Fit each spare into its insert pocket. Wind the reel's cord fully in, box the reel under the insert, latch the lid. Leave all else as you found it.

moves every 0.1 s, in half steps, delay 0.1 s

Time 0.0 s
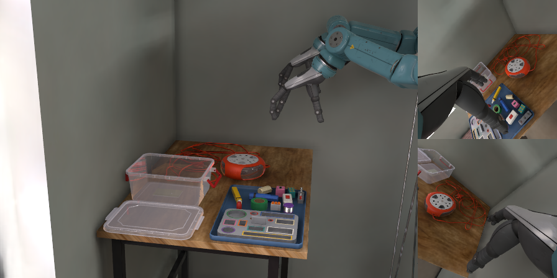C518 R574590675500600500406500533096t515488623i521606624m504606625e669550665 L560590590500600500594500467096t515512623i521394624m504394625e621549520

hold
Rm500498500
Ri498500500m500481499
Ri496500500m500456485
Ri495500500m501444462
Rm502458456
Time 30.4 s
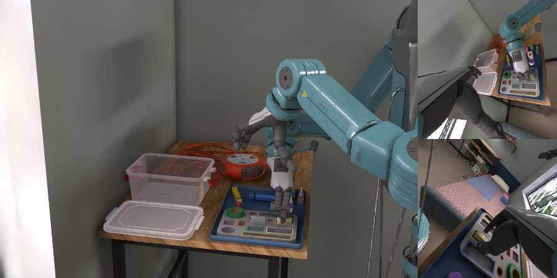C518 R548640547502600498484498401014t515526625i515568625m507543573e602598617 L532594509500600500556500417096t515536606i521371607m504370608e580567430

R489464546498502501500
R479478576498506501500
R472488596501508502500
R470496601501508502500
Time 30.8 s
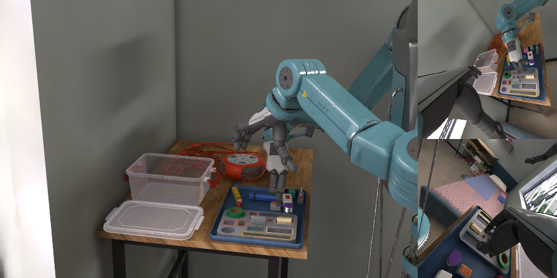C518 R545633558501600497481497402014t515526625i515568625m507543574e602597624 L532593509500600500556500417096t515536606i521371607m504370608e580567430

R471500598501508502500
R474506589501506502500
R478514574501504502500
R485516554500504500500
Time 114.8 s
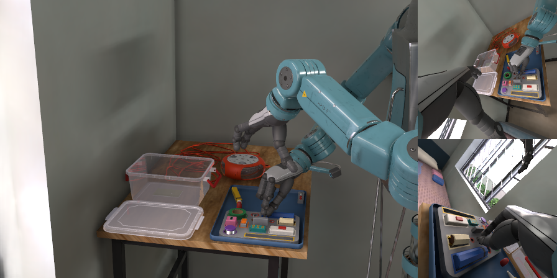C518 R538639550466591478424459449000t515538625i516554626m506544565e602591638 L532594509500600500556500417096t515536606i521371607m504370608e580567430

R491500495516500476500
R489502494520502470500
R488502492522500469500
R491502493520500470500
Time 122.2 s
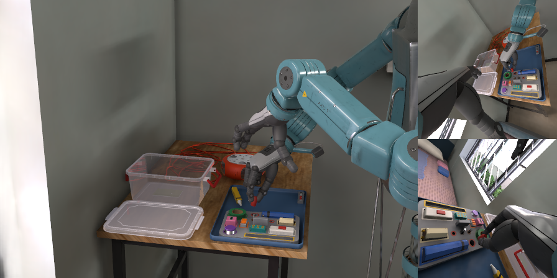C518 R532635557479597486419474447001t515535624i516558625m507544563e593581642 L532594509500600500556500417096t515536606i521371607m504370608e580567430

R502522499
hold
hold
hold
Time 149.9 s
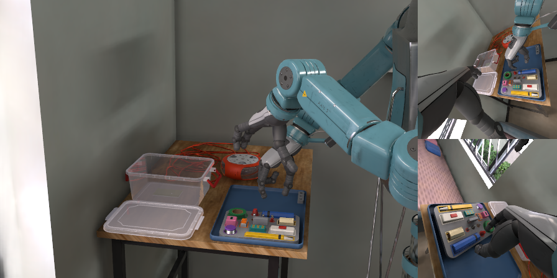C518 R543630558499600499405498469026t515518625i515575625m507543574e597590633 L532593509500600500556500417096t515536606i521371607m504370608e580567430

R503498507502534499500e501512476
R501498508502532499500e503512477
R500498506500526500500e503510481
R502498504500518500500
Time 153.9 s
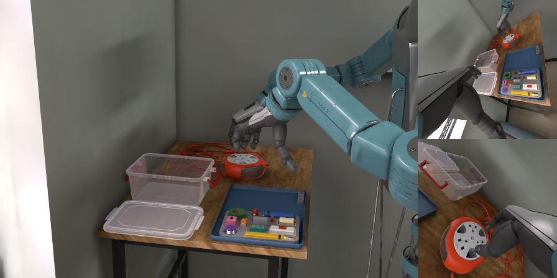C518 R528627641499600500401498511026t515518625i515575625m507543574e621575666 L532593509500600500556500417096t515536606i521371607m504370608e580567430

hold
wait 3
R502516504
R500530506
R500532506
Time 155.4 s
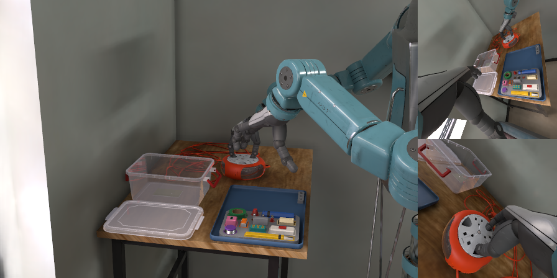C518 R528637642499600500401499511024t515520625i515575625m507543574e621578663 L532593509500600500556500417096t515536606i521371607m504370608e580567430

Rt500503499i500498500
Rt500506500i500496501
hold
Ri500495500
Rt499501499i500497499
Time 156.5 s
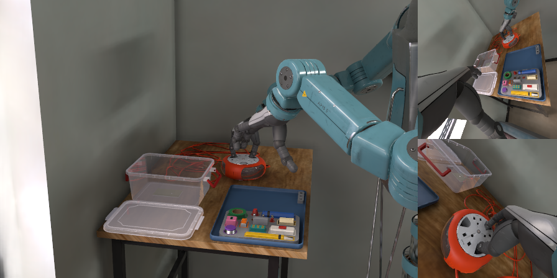C518 R528637643499600500401498511015t514526624i522569625m507543571e622578663 L532593509500600500556500417096t515536606i521371607m504370608e580567430

Rt506514497i495486496m500500497
Ri500486497m500500497
Rm500500497
R500498500500498500500
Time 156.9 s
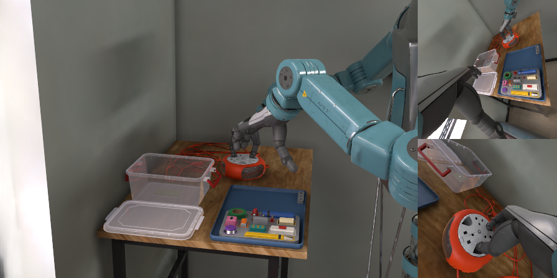C518 R528637642499600500401499511017t516525624i515569625m507544567e622578663 L532593509500600500556500417096t515536606i521371607m504370608e580567430

R501494497500490500500t501515496m500500497
R504492494500480500500
R505494491500472500500
R507496491500464500500t500516496i503484496m500501499
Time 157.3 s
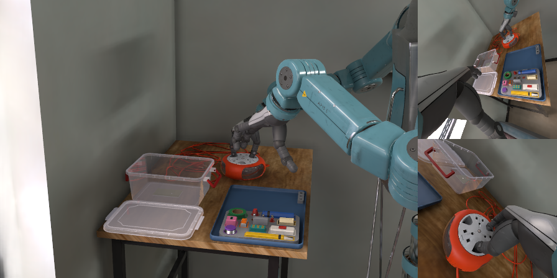C518 R529636642499600500400499504017t517525624i515570626m507544564e622577665 L532594509500600500556500417096t515536606i521371607m504370608e580567430

R505496491500462500500t500519495i503481495
R507498491498462501500t500523493i503477493
R505498491498462501500t501526492i504474491m500501500
R506500489500462500500t502528490i505472489 L500502506502498499500
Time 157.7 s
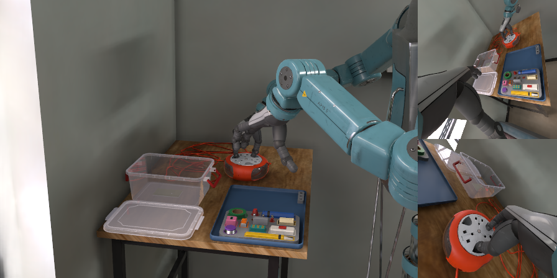C518 R530636640498600500403498477016t517526624i515570626m507544563e621572667 L532593509500600500556500417096t515536606i521371607m504370608e580567430

R506498489500462500500t502531489i505469488 L500506526507492497500
R506498489500460500500t502531488 L500512548515486494500
R506500489500460500500 L499518565520480492500
R508498488500462500500t505531488 L499520576523478488500
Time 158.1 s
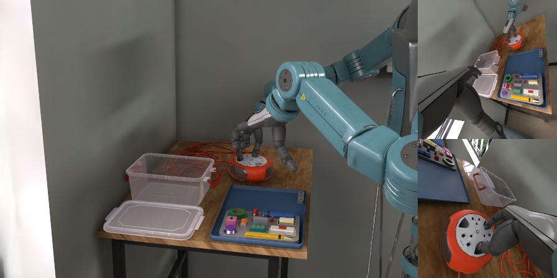C518 R531636637498600500413498451016t514526624i524568626m507545563e619570668 L532595515502600505561503421096t515536606i521371607m504370608e579571433

R510498487499462498500t509530489i495469487 L500522580525476487500
R507498486500462500500 L500522580526476489500
R505500487500462500500t511530489i498469487 L500522578524476490500
R507500486500460500500i505471489 L500522578524476490500
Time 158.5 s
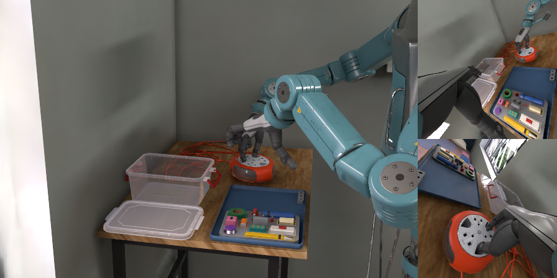C518 R533636635498600499430498429016t516526624i514569625m507545563e616570667 L532599532508597524574510433096t515536606i521371607m504370608e578583445

R507498486500460500500 L502522579524476490500
R509498485499462498500t501531488 L502522579526478489500
R509500485499462498500 L500522580526476489500
R509500485500464500500 L500522580524476490500
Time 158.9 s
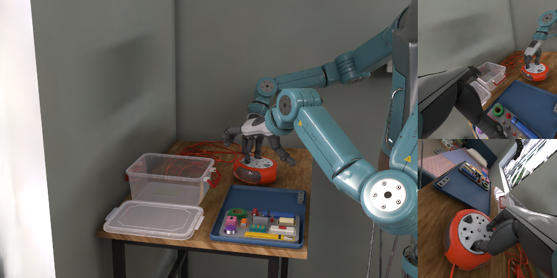C518 R535636632499600498453498412016t520526624i514569625m507545563e612571665 L532604549511590542585513449096t515536606i521371607m504370608e581593458

R508500488500468500500 L502522579524476490500
R508500492500476500500t499531488i505470488 L502524579524476490500
R504504494500486500500 L502524579524476490500e538528571
R501510497t499519494i503481494 L502522579524476490500e526516558
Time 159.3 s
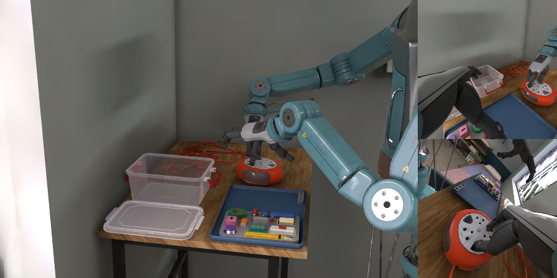C518 R536636629499600498474498403016t520526624i514569625m507545563e608572662 L533608567509580559594513467096t515536606i521371607m504370608e589602474

Rt501503499i501497499 L502522579524476490500e516510550
Rt501499500i500501500 L502522573522478491500e513506547
Rt501498500i500501500 L503520564520482492500e516506545
Rt501498500i500501500 L502514551517486493500e523506545
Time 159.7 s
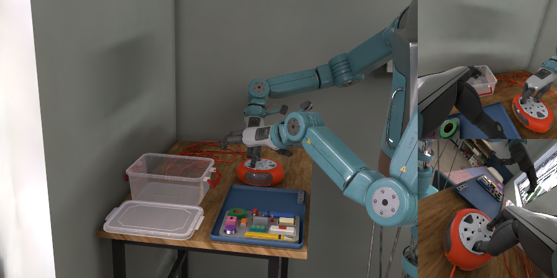C518 R536637629499600498476498403018t519525624i514571625m507545563e607572662 L533612584504569573599510486096t515536606i521371607m504370608e593604486

Rt501498500i500501500 L501510534511488495500e522506537
Rt499493500i500505500m500499503 L501506519506492498500
Rt497494500i501506500m500499506 L501504508
Rt496496500i501504500 L499500503
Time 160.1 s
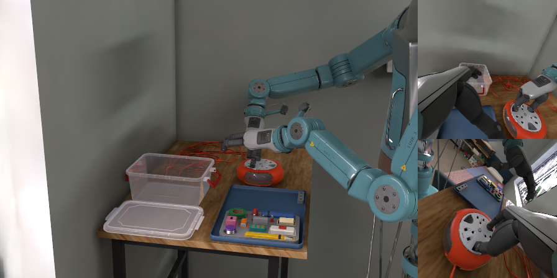C518 R536637629499600498476498403022t520522624i514573625m507545563e607573662 L534615592500562578600506495096t515536606i521371607m504370608e597605493

Rt496498500i501500500m499500506
Rt496498500i500498500m499500505
Rt496498500m500499505
hold
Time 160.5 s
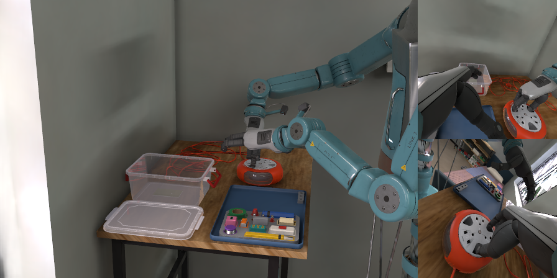C518 R536637629499600498476498403026t516519624i515576625m506544571e607573662 L533615592500562578600506495096t515536606i521371607m504370608e597605494

Le493498494
Le469492476
Rt499499501 Le444484463
Le430476457
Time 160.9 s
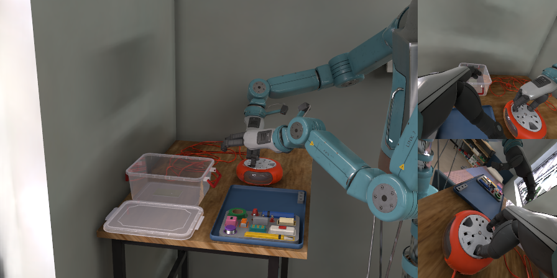C518 R536637629499600498476498403026t514518624i515575625m507543574e607572662 L533614592500562579600507495096t515536606i521371607m504370608e594605492

L500500500e428470461
Le430466466
Rt500499500 Le430460472
Le432456476
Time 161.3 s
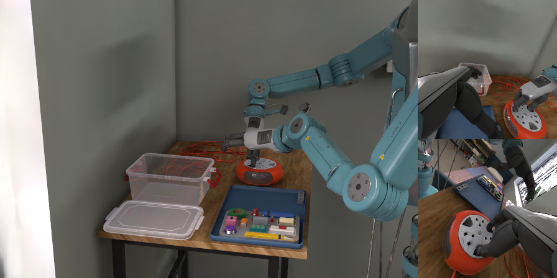C518 R536637629499600498476498403026t514518625i515575625m507543574e607573662 L533615592500562578600507495096t515536606i521371607m504370608e580599484

R500498500 L499502503e438456487
R503480501 L503506518e463474509
R503464503502504499500t501500499 L506512536e485492532
R508466508504516498500 L512518560e498500557
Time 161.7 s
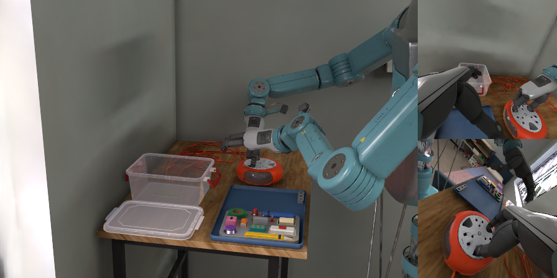C518 R536636629499600498476498403026t514518625i515575625m507543574e607572662 L533615594500562579600507495096t515536606i521371607m504370608e568591483

R511476511505528496500 L515524578e508502577
R513484512507534495500 L517528588e517504588
R515488511505536496500e532478526 L517530588e522500590
R515488511506536498500 L516530580e513490583
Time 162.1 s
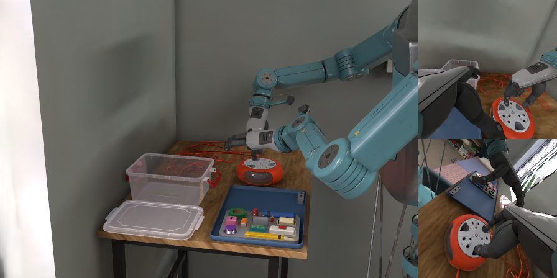C518 R538630631502600502460503409026t515518624i515575625m507543574e613568667 L536620609500562578600507495096t515536606i521371607m504370608e569591497

R513486512507536497500 L514532570e503478575
R513490512507534495500 L510530556e503476564
R511490511505530496500 L507524543e510484550
R510492509504522498500 L505518528e514492535
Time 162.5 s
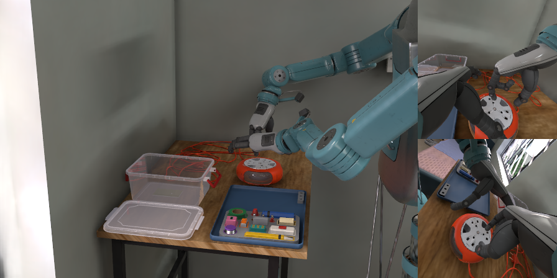C518 R542627634505600506438508422026t515518624i515575625m507543574e619564672 L539627624500562579600507495096t515536606i521371607m504370608e571588514

R506494504502516499500 L505514517e514498523
L502508510e507498512
hold
L500498500
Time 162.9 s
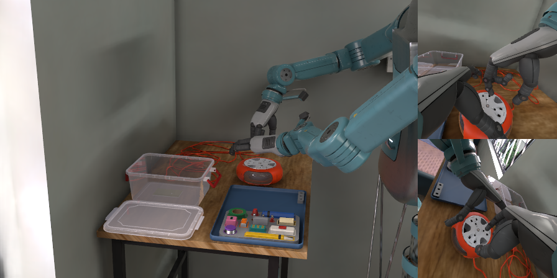C518 R543626635507599507429510431026t515518624i515575625m507543574e621562673 L540630628500562578600506495096t515536606i521371607m504370608e574587519

hold
hold
Rt505502501i500504500m500500501
Rt528515499i501519499m499503517
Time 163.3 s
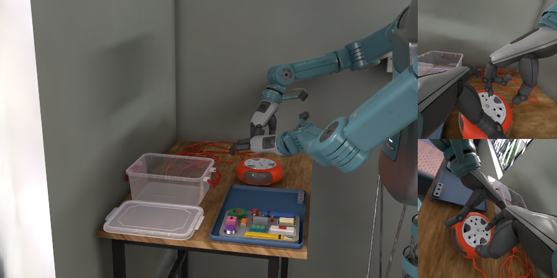C518 R543626635507600507429510431026t515518624i515575625m507543574e621562673 L540630628500562578600507495096t515536606i521371607m504370608e574587519

Rt548537487i504542492m497528545
Rt548556469i507559476m497580544
Rt522565456i509547474m499600515
R501500502t494555459i508524483m501583483
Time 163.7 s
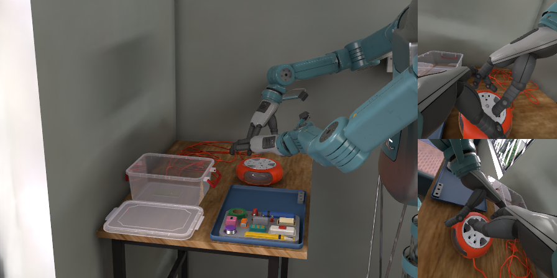C518 R543626635507599507429510431034t569560606i520626612m503592627e621562673 L540630628500562578600507495096t515536606i521371607m504370608e574587519

Ri505507493
Rt491513490i503501499m500505496
Rt496498504i502493506m500485509
Rt494488513i501486512m501429515
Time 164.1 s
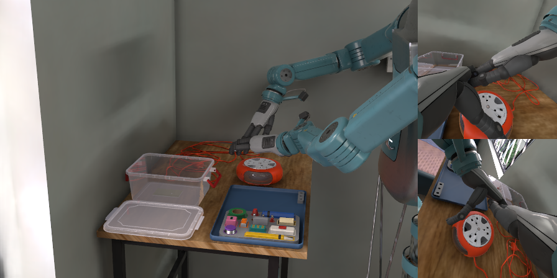C518 R543627635508599507429511431025t559602574i526639601m504646610e621562673 L540629628499562578600507495096t515536606i521369606m504370608e573587519

Rt485482517i500476517m501399479
Rt478481515i502479513m501415447
Rt482488507
Rt490493502i502493503m500493472
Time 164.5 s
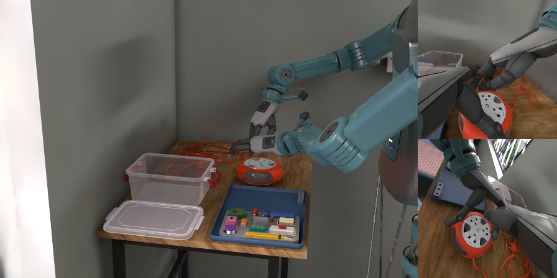C518 R543626635507600507429510431000t540584593i527615619m505541584e621562673 L540630628500562578600507495096t515536606i521370607m504370608e574587519

Rt496497500m500500492
Rt499497502i500498501m500501494
Rt500497501e501508497
Rt499499500e507524491
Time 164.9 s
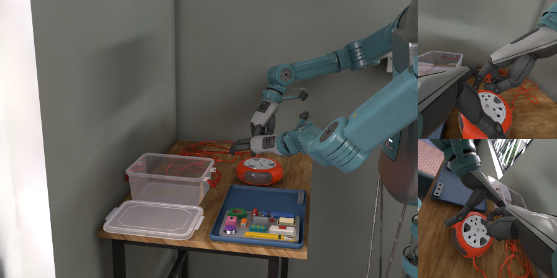C518 R543626635507600507429510431000t533579594i529610621m505540566e621562673 L540629628500562578600507495096t515536606i521370607m504370608e574587519

Re510538483
Rt499500500e511544478
Re509546475
R499500498e508548471
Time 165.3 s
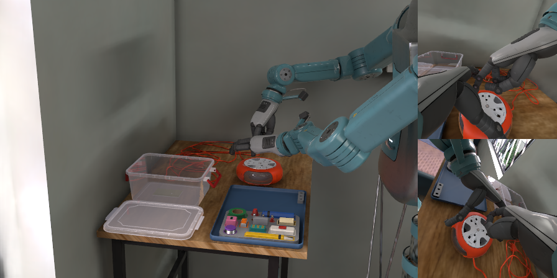C518 R543626635507600507429510430000t533578594i529610621m505540564e623569670 L540629628500562578600507495096t515536606i521370607m504370608e574587519

Re506550467
R500500500502500499500e504552464
Re502550458
Re502540462
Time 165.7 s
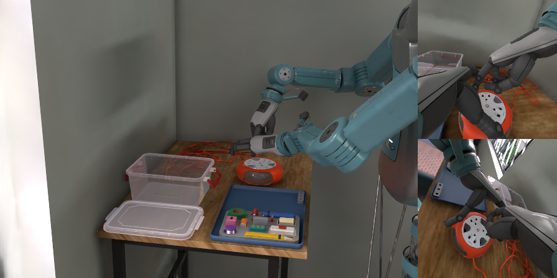C518 R543626635507599507429510431000t533578594i529610621m505540564e625579663 L540630628500562578600506495096t515536606i521370607m504370608e574587519

hold
hold
hold
R500500500
hold
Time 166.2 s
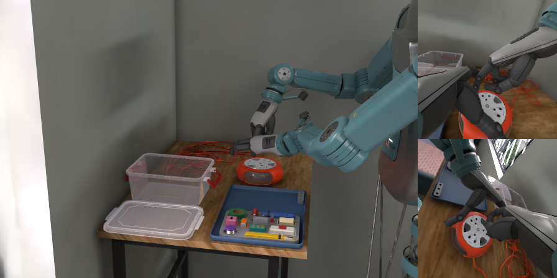C518 R543626635508599507429510431000t533578594i529610621m505540564e625584659 L540630628500562578600507495096t515536606i521370607m504370608e574587519

Le487490501
Le480482504
R499508498 L498510501
R498522496 L498526501
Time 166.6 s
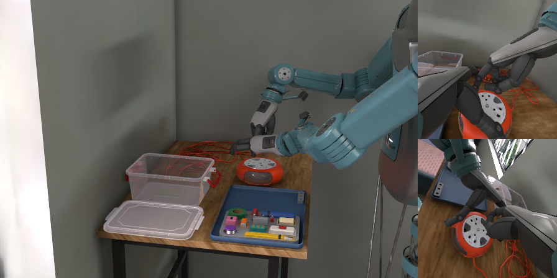C518 R543626635507599507429511431000t533578594i529610621m505540564e625584659 L540630628500562579600507495096t515536606i521370607m504370608e572585519

R498532496 L500536500503500501500
R499530498 L499536498
R499526498 L500532500
R500524500 L500528500
